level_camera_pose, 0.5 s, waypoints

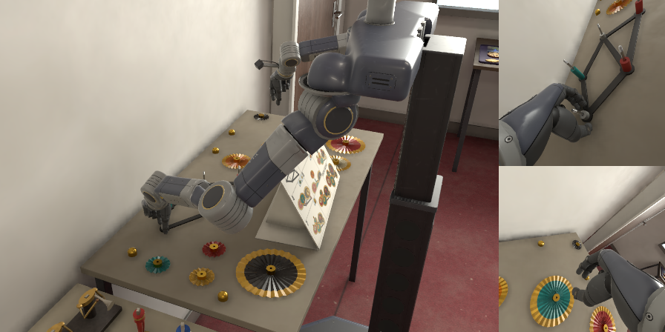R 103 731 1748, 0 100 0, -17 0 99, 27, tips 15 26 124, 24 68 125, 6 68 125, -10 40 66, -21 39 59. L -256 916 1216, 0 100 0, 28 0 -96, 35, tips 15 -22 124, 24 -73 125, 6 -73 125, -10 -41 63, -22 -40 57. Base. Camera 1735, 0 50 86, 100 0 0
R526683687500600500483500599027t500500500i500500500m500500500r500500500l500500500 L436729554500600500528500404035t500500500i500500500m500500500r500500500l500500500 B500500500

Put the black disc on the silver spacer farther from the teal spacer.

Rt499500500m500499500r500500499l501500499 L436720554500600500528501404035r500501503l500500502
